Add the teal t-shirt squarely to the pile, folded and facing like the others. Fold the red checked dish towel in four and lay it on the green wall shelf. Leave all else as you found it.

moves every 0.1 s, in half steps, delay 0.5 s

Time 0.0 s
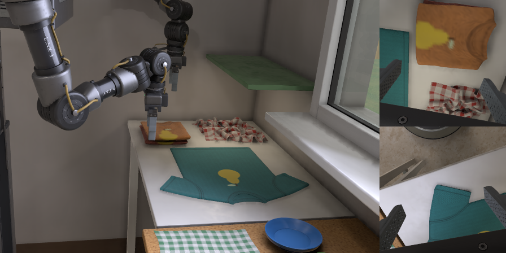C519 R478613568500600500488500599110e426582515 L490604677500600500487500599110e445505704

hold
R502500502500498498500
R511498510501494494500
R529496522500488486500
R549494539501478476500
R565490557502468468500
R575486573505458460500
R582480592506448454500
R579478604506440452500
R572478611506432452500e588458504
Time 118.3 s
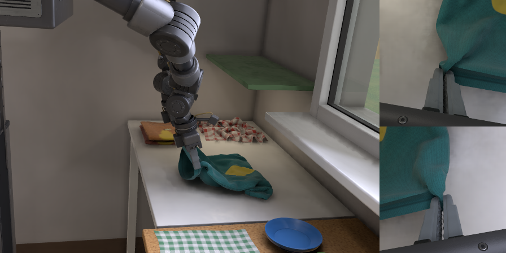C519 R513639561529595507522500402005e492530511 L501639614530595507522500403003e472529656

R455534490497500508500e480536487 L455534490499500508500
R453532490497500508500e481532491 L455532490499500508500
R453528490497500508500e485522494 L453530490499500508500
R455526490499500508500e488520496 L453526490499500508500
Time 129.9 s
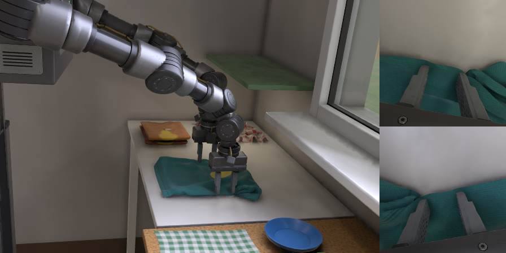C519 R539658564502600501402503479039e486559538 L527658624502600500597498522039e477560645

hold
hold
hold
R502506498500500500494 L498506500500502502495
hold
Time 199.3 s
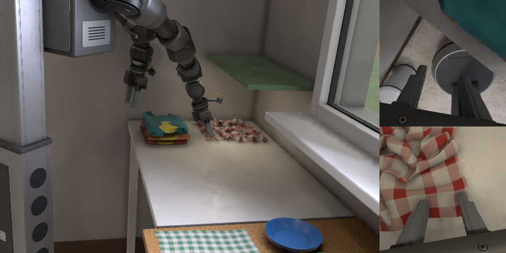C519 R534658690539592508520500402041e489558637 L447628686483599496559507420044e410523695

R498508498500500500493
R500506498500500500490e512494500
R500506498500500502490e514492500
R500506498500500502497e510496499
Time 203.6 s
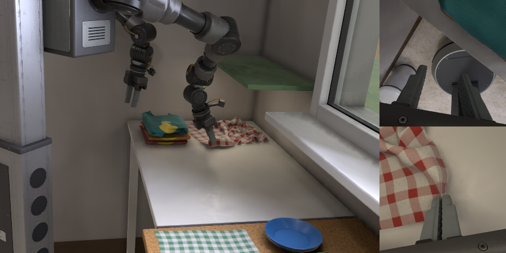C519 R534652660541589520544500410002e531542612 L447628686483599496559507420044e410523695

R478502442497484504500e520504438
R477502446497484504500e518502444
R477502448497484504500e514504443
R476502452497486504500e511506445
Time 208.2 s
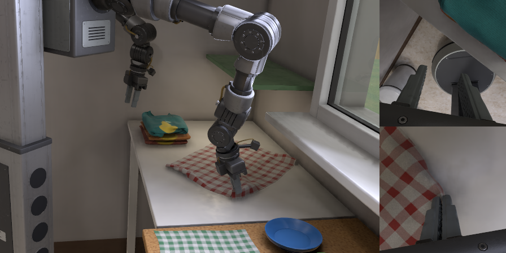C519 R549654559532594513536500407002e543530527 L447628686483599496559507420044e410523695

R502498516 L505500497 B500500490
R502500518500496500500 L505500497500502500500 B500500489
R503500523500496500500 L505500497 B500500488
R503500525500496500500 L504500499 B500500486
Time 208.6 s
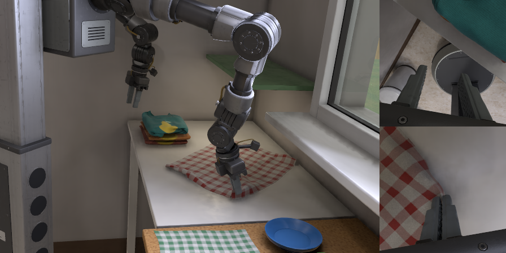C519 R548654558532594512536500407002e542530525 L450628684483599497557507418044e412523694

R502500529500496500500 L504500499 B500500485
R504500531500494500500 L504500499500502500500 B500500484
R504498533500494500500 B501500483
R505498535500494500500 L503500496 B501500482
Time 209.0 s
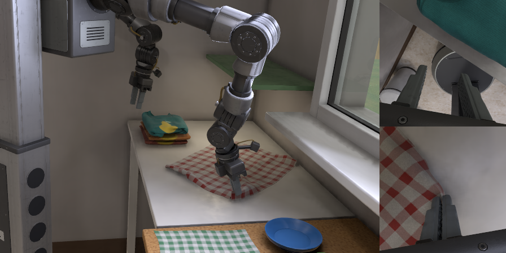C519 R548654556532594512535500406002e541530522 L454628682483599497554507416044e416523692

R505500539500494500500 L505500497 B500500480
R505500541500492500500 L505500497500502500500 B500500479
R505500541500492500500 L503498496 B500500480
R508500547500492500500 B500500479
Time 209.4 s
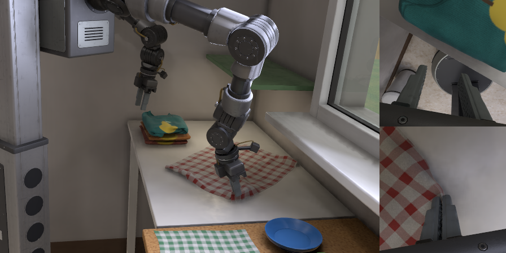C519 R548654555532594512534500406002e539531517 L460628678483599498549507413044e423523690

R507500549500492500500 L502500500 B500500478
R507498549500492500500 L502500498 B501500477
R505498551500492500500 L502500498 B501500476
R507500551500490500500 L503500496 B500500475
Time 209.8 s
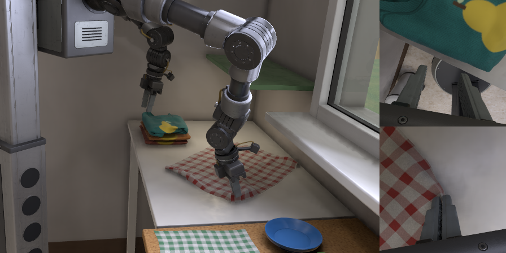C519 R548654553532594512534500406002e537533513 L466628674483598499544507410044e428523687

R507500551500490500500 L502500498500502500500 B500500475
R507500553500490500500 B500500475
R508498558500490500500 B500500475
R508500560498490500500 B500500475
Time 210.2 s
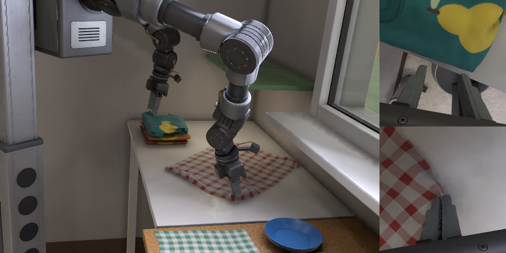C519 R548654553533594511533500405002e534535508 L473628668483599501537507407044e438523683

R508500562500490500500 B501500475
R508500558500490500500e516508545 B501500475
R508498558500490500500 B500500474
R508498558500490500500 L500500498 B500500475
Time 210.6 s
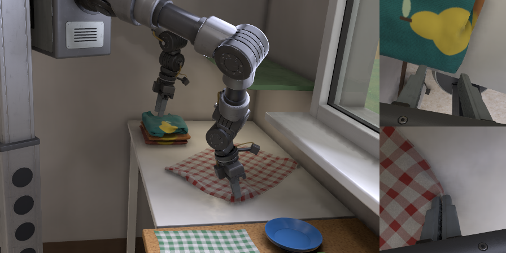C519 R548654552532594511532500405002e532537505 L479628662483599502530507405044e444523680

R507500555500490500500 B500500476
R508500558500490500500 L498500500 B500500476
R508500560500490500500 B500500476
R508498558500490500500 B501500476
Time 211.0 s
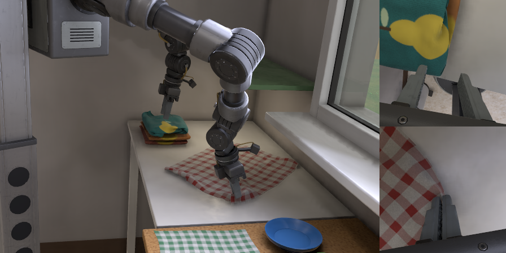C519 R548654552532594511532500405002e529539502 L485628655483599503522507403044e451523676

R507498555500490500500 L500500502 B501500476
R507500553500490500500 B500500477
R507500553500490500500 L498498502500498500500 B500500478
R507498553500490500500 L495498503 B500500479
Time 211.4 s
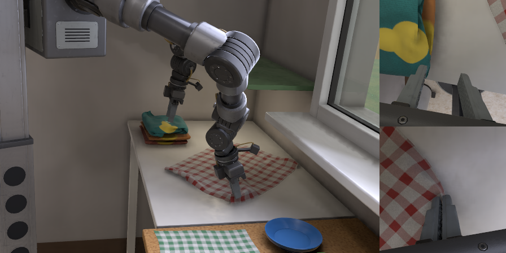C519 R548654552532594511532500405002e526541500 L491628647483599505514507401044e459523670

R509498554500490500500 B500500480
R507500551500492500500 L499500504 B500500481
R505500549500492500500 L499500504 B500500482
R506500543500492500500e513500538 L497500504 B500500483
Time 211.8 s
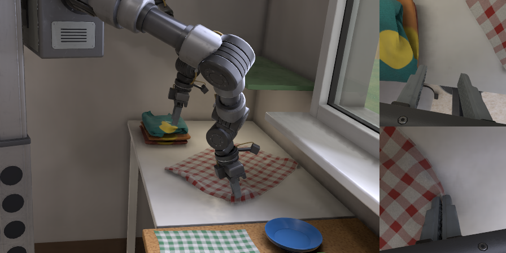C519 R548654552532594511533500405002e523543499 L495628640484598506508507401044e465523665

R507500541500492500500 L497500504500498500500 B500500483
R505498541500492500500 L497500504 B501500485
R503498537500494500500 L497500504 B501500486
R505500537500494500500 L497500504 B500500487
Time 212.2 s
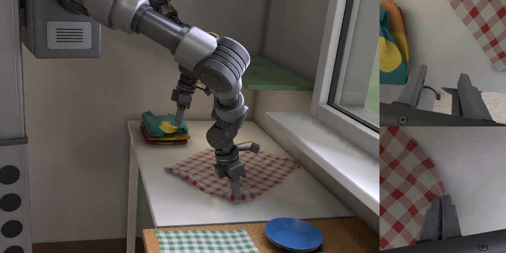C519 R548654554532594511533500406002e520545499 L498628635484598506503507400044e470523662

R506500531500494500500 L497500504 B500500488
R504498531500494500500 L497498504500498500500 B500500490
R502498529500496500500 L497498506 B500500492
R502500527500496500500 L497500508 B500500493
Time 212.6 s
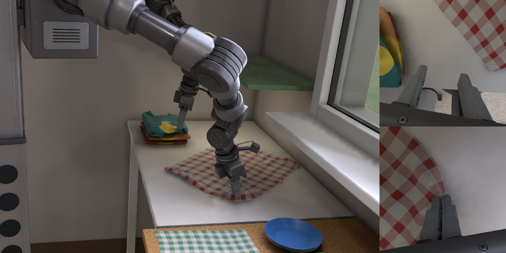C519 R548654554532594512534500406002e519545500 L500628632484598507500507400044e473523660

R503500523500496500500 L497500508500498500500 B500500494
R504500519 L497500506 B500500495
R502500514500498500500 L497500504 B500500497
R501498510 L497500506
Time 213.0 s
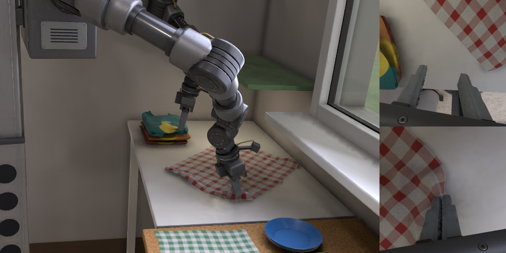C519 R548654555532594512535500406002e518545500 L501628628484598507497507400044e476523658

R501498508500498498500 L497500506500498500500
R501500508 L497500506
R501500506
hold
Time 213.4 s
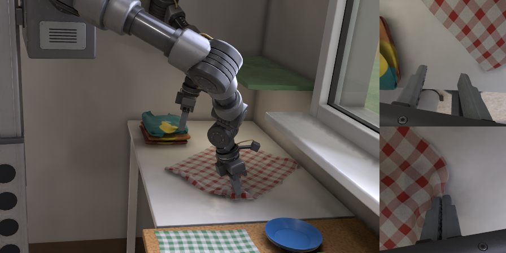C519 R548654557532594512535500406002e517546502 L502628628484598507496507400044e477523658

hold
R498500500
hold
hold
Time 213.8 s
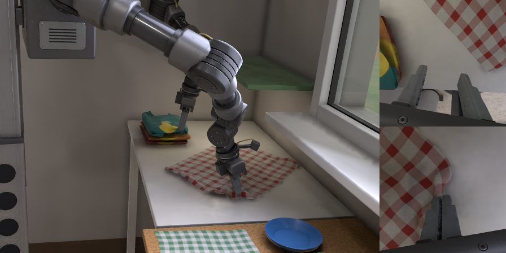C519 R549654559532594513536500407002e517546503 L501628629484598507497507400044e477523659

R500500500
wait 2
R493500493500496500500 L500500500500490498500
R488500484500490500500 L502500498500480498500
R483500477500488500500 L502500498502472498500
R481502477500488500500 L504500499502470498500
R479502477500488500500 L504500499503468496500
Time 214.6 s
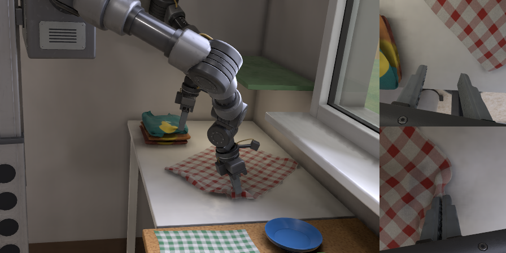C519 R549654559532594513536500407002e517547503 L501628629484598507497507400044e477523659

R477502477500486500500 L504500499503466496500
R475502478500488500500 L504500499503466496500
R473502478500490500500 L504500499502466498500
R471502478500492502500 L504502499502464498500
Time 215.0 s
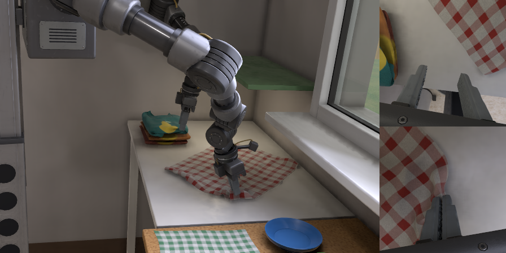C519 R546654556532594515542500409002e516546498 L502628629484599506511508401044e477525660

R467502477500492502500 L504502499501462496500
R464500481 L504500499503462496500
R464500483 L504500499503462496500
R460500482 L505500497503460496500
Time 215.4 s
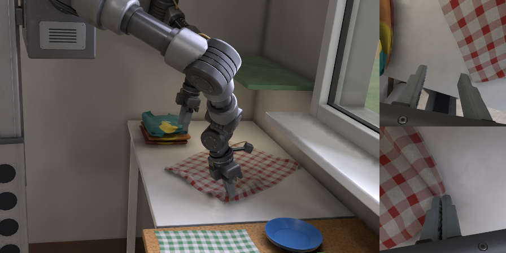C519 R542654551530594517549500413002e515545493 L503628628486599504534509406044e476526662

R458500482 L504502499503460496500
R452500481500502502500 L506500499503460496500
R452502483e492500485 L506500499503460496500
R450502483498502502500 L506500499503460496500
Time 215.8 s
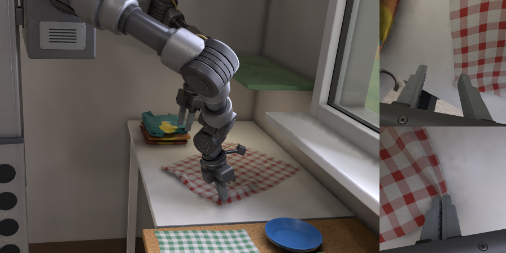C519 R536655548529594518553500415002e513545489 L504628628487599502554509417044e475528664

R452500485498502500500 L505502497503460496500
R452500485498502502500 L504502499503460496500
R451500487500504502500 L504500499503460496500
R453500490 L506500499503460496500
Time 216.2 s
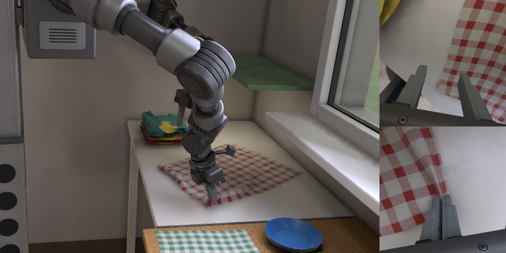C519 R528655544529594518553500415002e511545484 L505628628489599500575509435044e475530665

R455500492500504500500 L506500499501462496500
R456500494500506500500 L504502499501462496500
R456500496500506500500 L504500499503462496500
R458500498500506502500 L504500499502462498500
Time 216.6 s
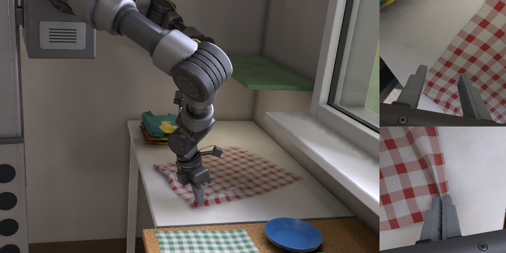C519 R518655541528595516551500414002e509546481 L506629627492600499591507459044e474533667

R458500498500506502500 L506500499502464498500
R462500501500508502500 L504502501503466496500e500502502
R461500503500508500500 L504502499503468496500
R463500505500506500500e499514510 L504500501503468496500
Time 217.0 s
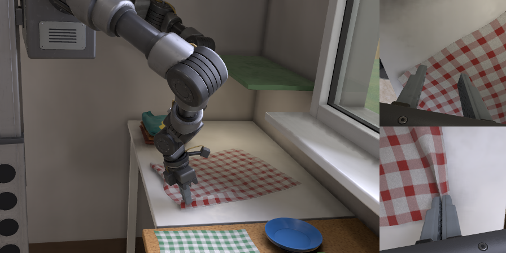C519 R508655539529595515548500412002e506548478 L507629627495600498599505488044e473535668

R465500505500506500500 L504500499500470498500
R467500504498506502500 L504500501500472498500e500498500
R471500504498508502500 L504500501502474498500
R481500504 L502500500502484498500e505490495
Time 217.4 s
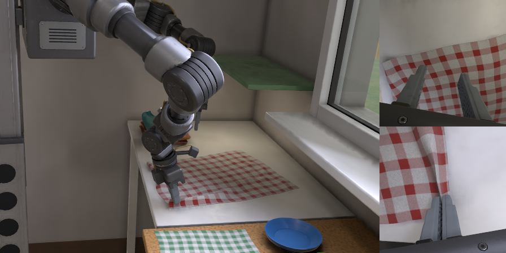C519 R500655539528595514544500410002e504550478 L508629627497600499599503510044e472536668

hold
hold
hold
hold
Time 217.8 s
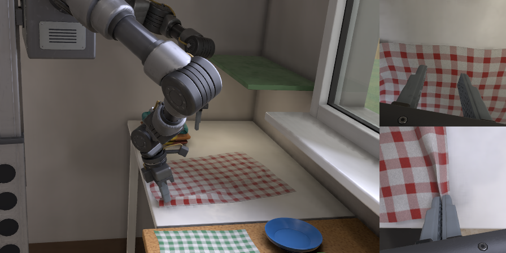C519 R493655540528595512540500408002e504553480 L509629626499600499595501531044e472537668

R501504496500500498513
R501508494500500498530
R501508492
R503504494502500500540
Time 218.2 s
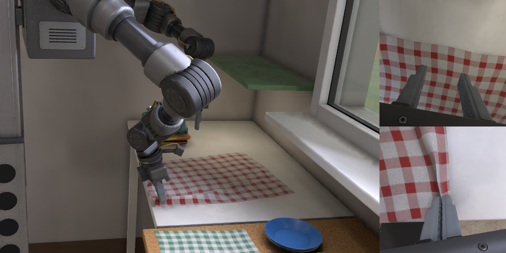C519 R491655540528595511538500407002e504555481 L509629627500600500593500538044e473536668

R501498494500500500540
R501490496500502502540
R504472501502508502537
R508456503501516504500
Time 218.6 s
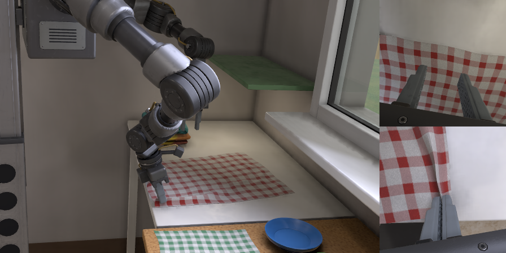C519 R491656539529595511538499407002e503555480 L509629627500600500593500537044e473536668

R509450505501522504500
R513452506501524504500
R516466504501528504500
R520478505501530506500
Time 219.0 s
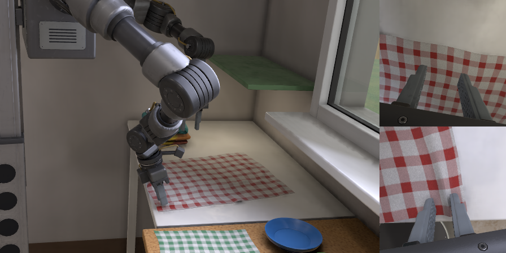C519 R492655538528595511537500407029e503554479 L509629626500600500593500537044e473536668

R523488507501532506500
R531488510501532506500
R535490513501534506500 L502504500
R541492514503534508500 L502508500
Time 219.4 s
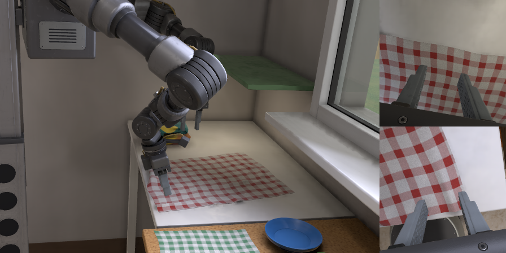C519 R494645539527596509523503403044e507550481 L509629627500600500593500537044e473536668

R544492516503536508500e519478525 L502512498
R546494514503538508500e519478525 L504512499
R548494519503538506500 L504514501
R548494517503538506500 L504516503
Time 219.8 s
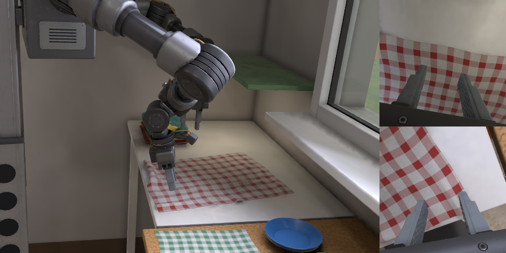C519 R500642541524597504498505400044e512546488 L509629627500600500593500537044e473536668

R550494519503538508500 L504516501500502500500
R548496517503538508500 L504516501
R546498516503538508500 L504516499
R543500514503538506500 L504516501
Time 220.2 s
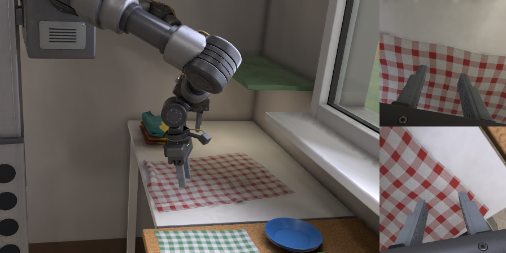C519 R509641544520598501472506404044e516542492 L510632626500600500593500537044e473537666

R541500512503538506500 L504516499
R539502511503536506500 L506516501500502498500
R537504511503536506500 L506516499
R535506511503536506500 L506516501
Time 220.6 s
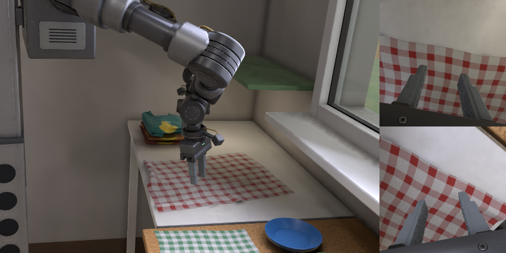C519 R519640548514599499448506415044e517541496 L511635626500600500593500537044e472539665

R533506511503534506500 L504516501
R533506511503532506500 L504516501
R531508510503530506500 L502516500500502500500
R529510510503530506500 L504514501
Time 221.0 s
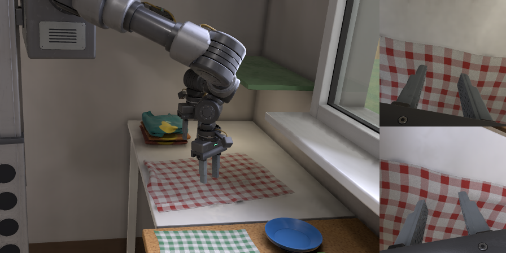C519 R526641550509600498430505429044e518541498 L512638626500600500593500536044e472541663

R525510507503528505500 L504512501
R524508505501526504500 L504510501
R514504504 L500506500
R506502503500506500500
